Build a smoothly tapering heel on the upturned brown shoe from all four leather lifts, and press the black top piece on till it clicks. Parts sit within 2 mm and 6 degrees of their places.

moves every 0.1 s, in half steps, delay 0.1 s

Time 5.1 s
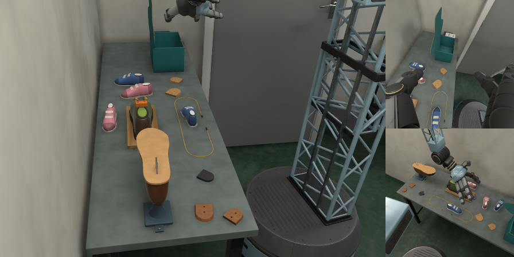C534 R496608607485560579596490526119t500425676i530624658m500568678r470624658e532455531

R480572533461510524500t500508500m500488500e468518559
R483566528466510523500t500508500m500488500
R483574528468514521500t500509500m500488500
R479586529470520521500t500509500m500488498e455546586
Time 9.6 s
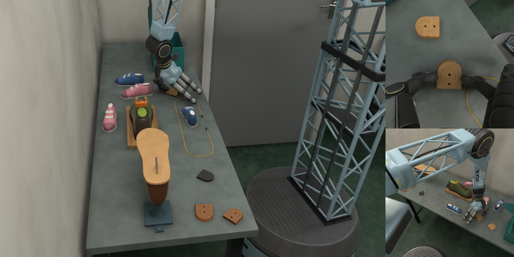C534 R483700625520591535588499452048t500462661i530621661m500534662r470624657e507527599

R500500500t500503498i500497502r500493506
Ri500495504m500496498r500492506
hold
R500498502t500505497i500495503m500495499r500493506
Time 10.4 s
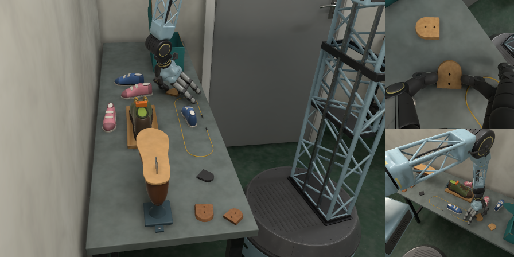C534 R483699625521591535588498452047t500463660i530612667m500534661r470619662e507526600

R498498500t500506497i500494504m500490497r500492506
R500496500t500507497i500494503
R500492500i500494503m500489496r500492506
R500486500i500494503r500492505
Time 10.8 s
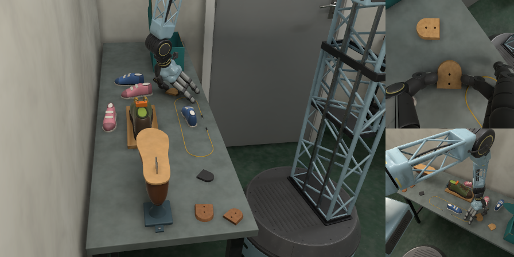C534 R483698625520591535588499452048t500463659i530604672m500534661r470615665e507526599

R500478502i500493503r500492505
R500470502i500494503r500492505
R500472500i500495502r500492505
R500482498r500492505
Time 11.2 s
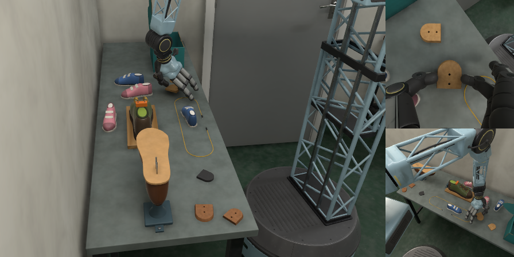C534 R483693625520591535588499453048t500463659i530597675m500534661r470606671e507521599

R500490500
hold
hold
hold
R500486498500502502500
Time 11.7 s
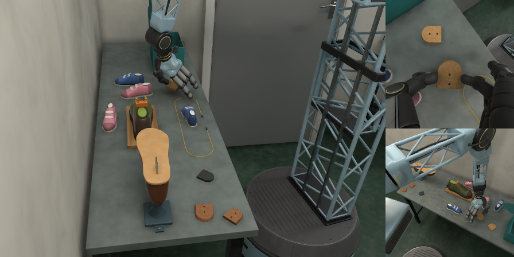C534 R483691625520591536588499453048t500463659i530595676m500534661r470599675e507518599

R501466496499504506500
R502436486497508516500
R504418476494512523500
R503424470494514525500
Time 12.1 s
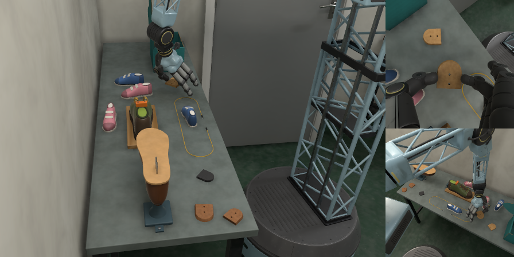C534 R483685624516593534586504450048t500463659i530595676m500534661r470599675e507510596

R503446468494512521500
R503458468495512519500e504448432
R503460468492512521500e506452420
R506458466492512521500
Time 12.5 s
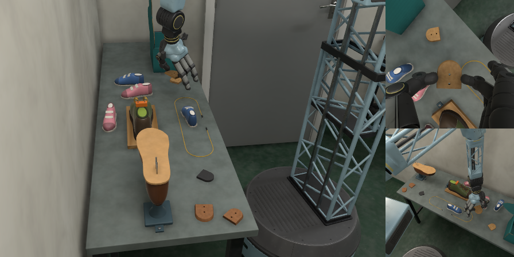C534 R484672617502596529580516442048t500463659i530595676m500534661r470599675e507494583

R506462465493512519500
R504468462492512521500
R502472462492512523500e516494381
R503470460492512523500e518494408
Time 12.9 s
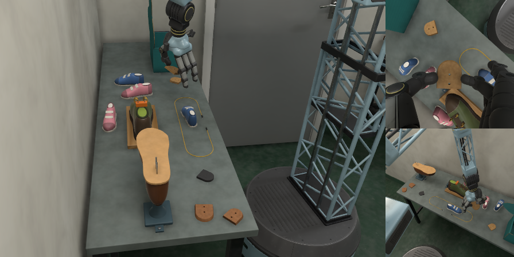C534 R485664609490597523571524434048t500463659i530595676m500534661r470599675e509488560

R503470460490514523500
R506464442483520530500
R509456412475530540500
R510452392466538547500
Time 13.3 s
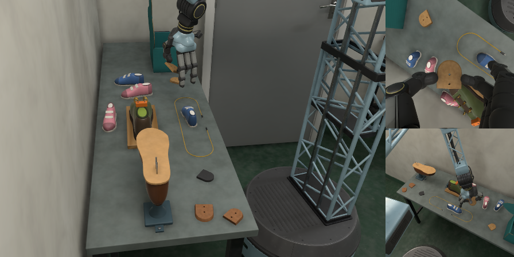C534 R485657599474595517558529423048t500463659i530595676m500534661r470599675e513486542

R509456386460540546500
R507462386455542537500
R508466380450542530500e506472511
R510470372446544521500e502468527
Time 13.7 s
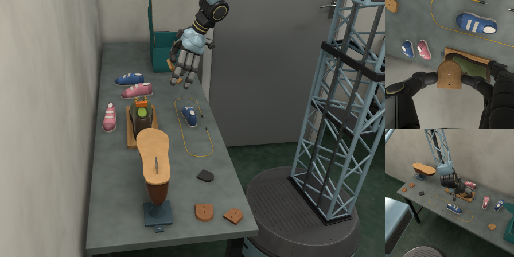C534 R486648575449586503524518405048t500463659i530595676m500534661r470599675e519481530

R508474370445544513500e500466535
R504478369443544500500
R505480365443544490500
R505480365447544479500
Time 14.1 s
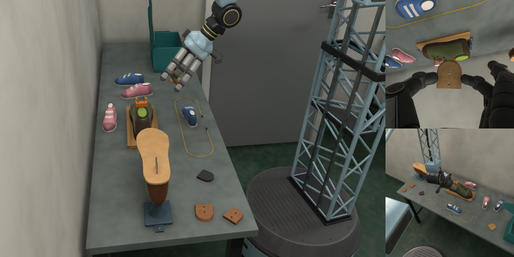C534 R487641548439579491490481402048t500463659i530595676m500534661r470599675e520474535

R503482365448542471500
R501486364451542463500
R500490368457540456500
R501490366462540451500
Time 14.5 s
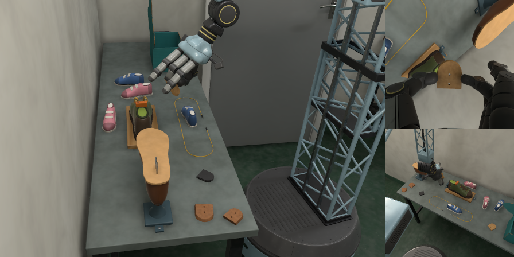C534 R488638520449584480454454424048t500463659i530595676m500534661r470599675e521465543

R501492364466538448500
R499494364471538444500
R499498364475536443500
R499502362479532446500
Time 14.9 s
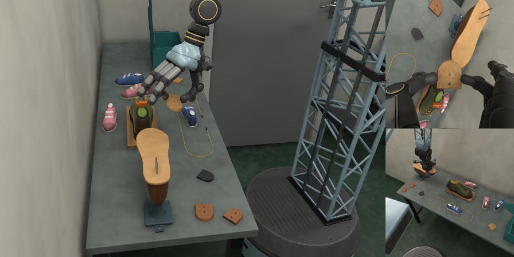C534 R489637492473592471420462454048t500463659i530595676m500534661r470599675e521464547

R501508362484528451500
R502512372489524460500
R501516387491520468500
R502518417494514479500
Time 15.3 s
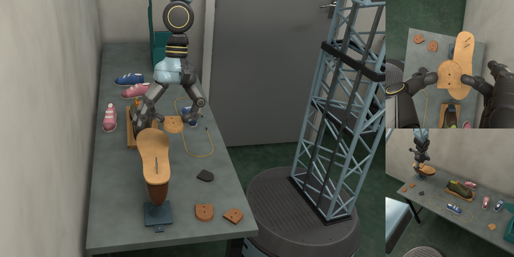C534 R490638464499593464403490476048t500463659i530595676m500534661r470599675e521472535

R501516447496508489500
R500512474
R500508490498502500500
R499508494
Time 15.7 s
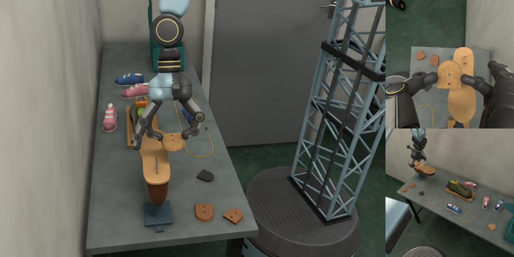C534 R490642451506592461401500484048t500463659i530595676m500534661r470599675e521479527

R499508496498500500500
hold
hold
hold
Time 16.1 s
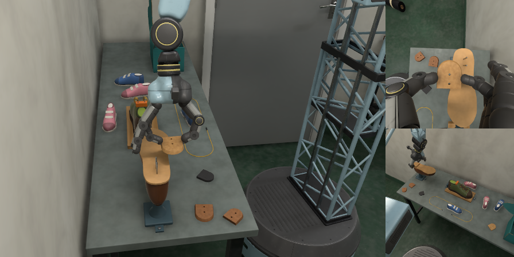C534 R490643450506592460401500484048t500463659i530595676m500534661r470599675e520481527

hold
Rt500509496i500502500m500487496r500500499
Rt500515493i500504498m500477491r500502499
Rt500520491i500502499m500471487r500500499
Ri500499500m500470486r500498501
hold
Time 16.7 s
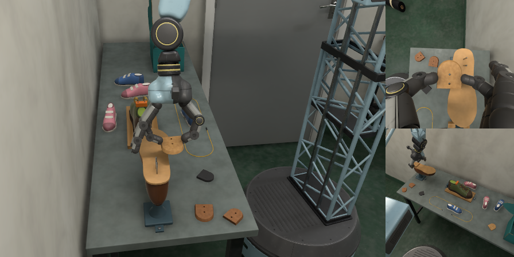C534 R490643450506592460401500484047t500463659i530598675m500534661r470600674e520481527

Ri500498501r500497501
R500500498i500498501r500497501
R492500486
R482500475
R470502460e515514458
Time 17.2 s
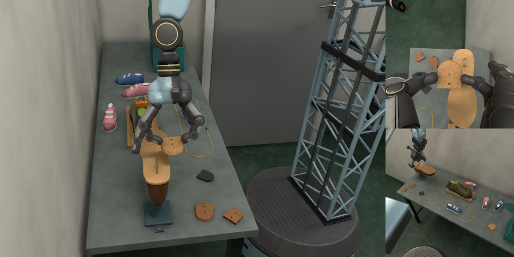C534 R489643449506591460401500484047t500463660i530595676m500534661r470595676e520482526

R465504453500502502500e516520452
R466504452e513524458
R472508461e507528469
R483514479500500502500e503524482
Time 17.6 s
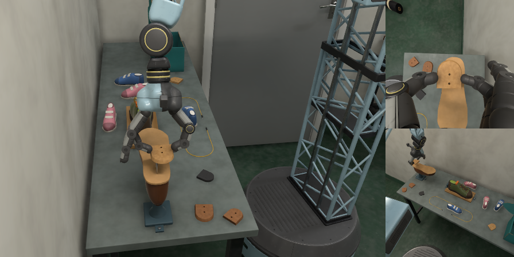C534 R483644440506591460401499484047t500463660i530595676m500534661r470595676e523486518

R493518493e497520493
R498518500e496514501
R500516502e496514499
R502512500e498508502
